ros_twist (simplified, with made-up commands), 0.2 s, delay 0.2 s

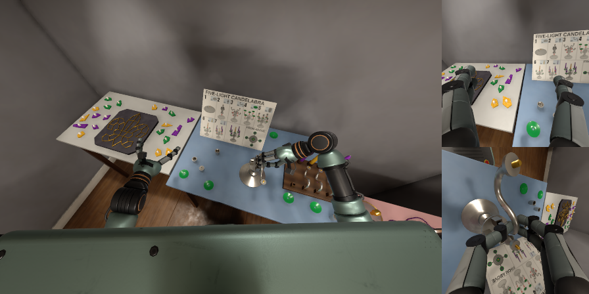R 394 -186 998, 7 61 -79, 13 78 61, 3, tips 0 -10 144, 12 10 146, -12 9 147. L 451 243 1062, 97 -8 -25, -12 -98 -17, 126, tips 0 75 145, 12 -74 147, -12 -74 147. Base. Camera 121 -2 1567, 54 -1 -84, -2 -100 0

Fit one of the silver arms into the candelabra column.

right_twist: {linear: {x: -0.003, y: -0.004, z: -0.025}, angular: {x: 0.17, y: -0.18, z: -0.04}}
right_gripper: {position: 0.000}
right_thumb: {thumb_x: 0.000, thumb_y: 0.000, thumb_z: 0.000}
right_index: {index_x: 0.000, index_y: 0.000, index_z: 0.000}
right_middle: {middle_x: 0.000, middle_y: 0.000, middle_z: 0.000}
left_twist: {linear: {x: 0.000, y: 0.000, z: 0.000}, angular: {x: 0.00, y: 0.00, z: 0.00}}
left_gripper: {position: 0.126}
left_thumb: {thumb_x: 0.000, thumb_y: 0.000, thumb_z: 0.000}
left_index: {index_x: 0.000, index_y: 0.000, index_z: 0.000}
left_middle: {middle_x: 0.000, middle_y: 0.000, middle_z: 0.000}
cmd_vel: {linear: {x: 0.000, y: 0.000}, angular: {z: 0.00}}
